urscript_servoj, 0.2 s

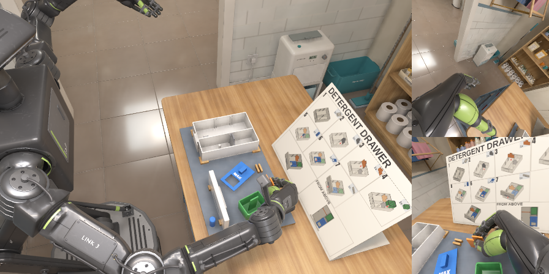R joints 63 42 -54 58 108 -48 11, 663 -228 74, 0 77 -64, 100 1 0, 0, tips 15 37 124, 24 51 125, 7 52 124, -10 40 63, -21 39 57. L joints 102 98 -68 116 -93 75 -69, 430 430 308, 61 -59 -52, -43 -80 40, 96, tips 15 12 123, 21 -106 124, 4 -106 125, -13 -107 122, -28 -104 102. Torso joints 406. Base. Camera 348 -645 892, 16 61 -78, 97 -25 0
servoj([1.0999, 0.7293, -0.9509, 1.0152, 1.8773, -0.8433, 0.1897]) # right
rq_move(255) # right
set_thumb([0.015, 0.037, 0.124]) # right
set_index([0.024, 0.051, 0.125]) # right
set_middle([0.007, 0.052, 0.124]) # right
set_ring([-0.010, 0.040, 0.063]) # right
set_little([-0.021, 0.039, 0.057]) # right
servoj([1.7838, 1.7026, -1.1893, 2.0213, -1.6218, 1.3108, -1.2060]) # left
rq_move(0) # left
set_thumb([0.015, 0.012, 0.123]) # left
set_index([0.021, -0.106, 0.124]) # left
set_middle([0.004, -0.106, 0.125]) # left
set_ring([-0.013, -0.107, 0.122]) # left
set_little([-0.028, -0.104, 0.102]) # left
set_torso([0.406])
set_base([0.000, 0.000, 0.0000])

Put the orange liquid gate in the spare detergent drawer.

servoj([1.1095, 0.7346, -0.9518, 1.0244, 1.8724, -0.8493, 0.2041]) # right
set_thumb([0.017, 0.052, 0.118]) # right
set_index([0.022, 0.043, 0.122]) # right
set_middle([0.006, 0.046, 0.122]) # right
set_ring([-0.010, 0.040, 0.061]) # right
set_little([-0.020, 0.040, 0.055]) # right
